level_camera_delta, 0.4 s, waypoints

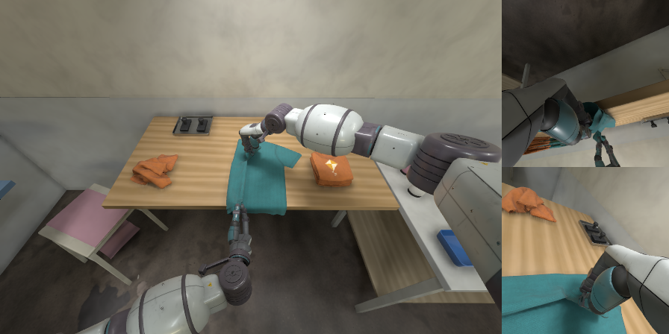R -7 604 646, -4 100 3, -74 -5 67, 0, tips 20 46 154, 29 62 155, 5 59 154. L -49 644 366, -8 -30 95, -25 -92 -31, 0, tips 18 -49 154, 31 -59 154, 6 -63 156. Base. Head 0 48. Camera 672, 0 74 67, 100 0 0

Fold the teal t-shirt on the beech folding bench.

R489495506500525499500t505531488i500480491m502492496 L496497500500500500500t507469488i497518492m501512494 B500500500
